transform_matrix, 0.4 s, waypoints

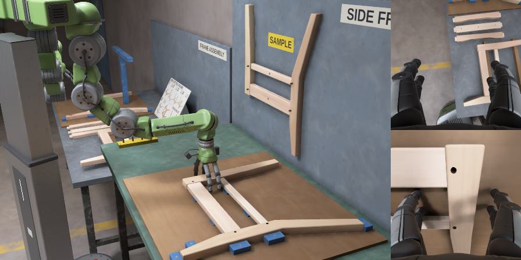R 396 -461 854, 0 0 -100, 32 95 0, 126, tips 18 -73 147, 18 73 146, -18 73 147, -18 -73 147. L 329 689 1063, 22 43 -88, 89 -46 0, 126, tips 18 74 147, 18 -74 147, -18 -74 147, -18 74 147. Base. Camera -618 -1588 1646, 61 71 -36, 75 -66 -3
right matrix: -0.948 0.317 0.000 0.396 0.317 0.948 0.003 -0.461 0.001 0.003 -1.000 0.854; gripper: 0.126; thumb: 0.018 -0.073 0.147; index: 0.018 0.073 0.146; middle: -0.018 0.073 0.147; ring: -0.018 -0.073 0.147
left matrix: 0.404 0.888 0.218 0.329 0.778 -0.459 0.429 0.689 0.481 -0.003 -0.877 1.063; gripper: 0.126; thumb: 0.018 0.074 0.147; index: 0.018 -0.074 0.147; middle: -0.018 -0.074 0.147; ring: -0.018 0.074 0.147
base: 0.000 0.000 0.000

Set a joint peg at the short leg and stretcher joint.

right matrix: -0.947 0.317 0.050 0.409 0.316 0.948 -0.026 -0.437 -0.055 -0.009 -0.998 0.901; gripper: 0.096; thumb: 0.018 -0.057 0.147; index: 0.018 0.053 0.147; middle: -0.018 0.054 0.147; ring: -0.018 -0.054 0.147
left matrix: 0.404 0.888 0.218 0.329 0.778 -0.459 0.429 0.688 0.481 -0.003 -0.877 1.063
